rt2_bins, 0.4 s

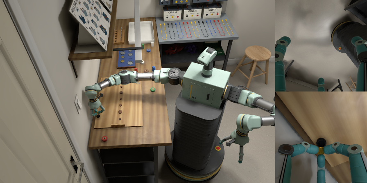R 433 -672 49, 0 0 -100, 52 85 0, 13, tips 0 -15 132, 12 7 132, -13 7 132. L 404 303 213, 0 0 -100, 0 -100 0, 142, tips 0 82 147, 71 -41 147, -71 -41 147. Base. Camera 1292 245 1451, -60 -38 -71, -48 88 -6

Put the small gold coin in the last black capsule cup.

0 128 128 112 128 128 128 255 128 128 128 128 128 128 128 128 128 128 128 128 128 128 128 0 128 128 128 128 128 128 128 128 128 128 128 128
